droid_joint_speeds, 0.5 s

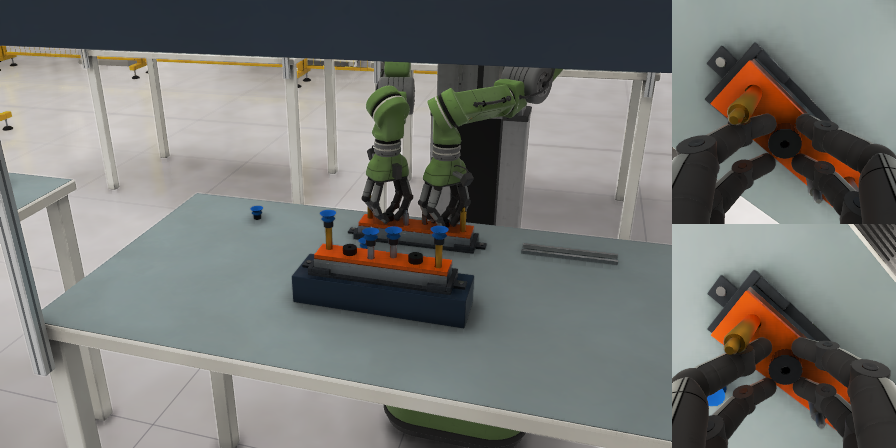R joints -11 -8 37 77 129 136 6, 470 -123 59, 0 0 -100, -70 72 0, 15, tips 19 -17 146, 18 14 146, -18 15 146, -18 -15 146. L joints -26 -12 65 43 140 118 -59, 467 7 59, 0 0 -100, 70 -72 0, 15, tips 19 16 146, 18 -14 146, -18 -15 145, -18 15 146. Torso joints 816. Base. Camera 1905 267 726, -85 -31 -42, -33 94 -3

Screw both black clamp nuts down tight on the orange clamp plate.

[0.01, -0.02, 0.09, -0.01, -0.08, 0.12, -0.09, 0.87, -0.001, 0.008, -0.001, 0.000, -0.006, -0.001, 0.000, -0.008, -0.001, 0.000, 0.010, -0.003, 0.00, -0.01, 0.07, 0.00, -0.05, 0.08, -0.04, 0.87, -0.001, -0.009, 0.000, 0.000, 0.009, 0.001, 0.000, 0.010, 0.000, 0.000, -0.008, 0.000, 0.000, 0.000, 0.000, 0.000]
